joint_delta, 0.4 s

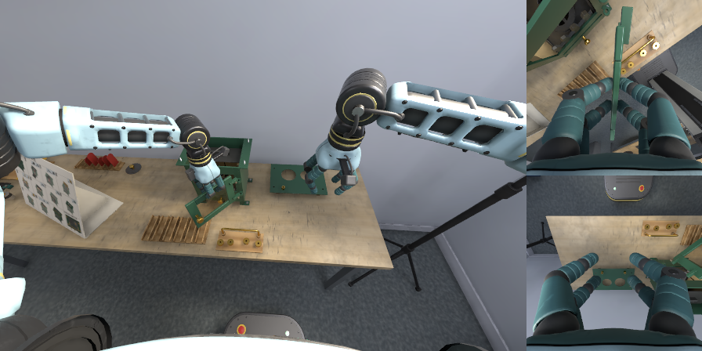R joints 102 44 -93 113 -80 92 159, 422 -129 415, 0 0 -100, 0 100 0, 40, tips 19 -28 131, 19 28 131, -19 28 131, -19 -28 131. L joints 110 41 -126 101 -77 66 -77, 473 193 290, -3 0 -100, -63 -78 2, 1, tips 19 11 130, 19 -7 131, -19 -9 130, -19 9 131. Torso joints 848. Base. Camera 133 6 783, 64 4 -77, 6 -100 0

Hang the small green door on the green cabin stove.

R500502500504500500502501t500500500i500500500m500499500r500500500 L470501502455484481406499t500476487i500539468m500539467r500461468 B500500500
